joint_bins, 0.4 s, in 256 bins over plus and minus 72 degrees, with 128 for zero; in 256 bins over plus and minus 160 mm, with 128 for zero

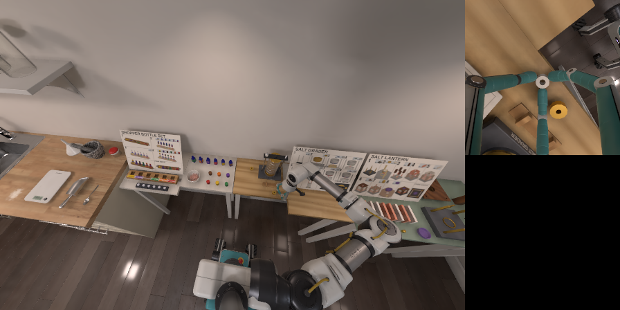R joints 88 60 -97 101 -95 80 108, 490 -262 872, 0 0 -100, -41 91 0, 20, tips 0 -16 199, 14 8 199, -14 8 199. Torso joints 361. Base. Camera 75 2 1876, 56 9 -82, 16 -99 -1

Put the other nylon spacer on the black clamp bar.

128 128 128 128 128 128 128 0 128 135 125 117 122 124 137 122 124 128 128 128 128
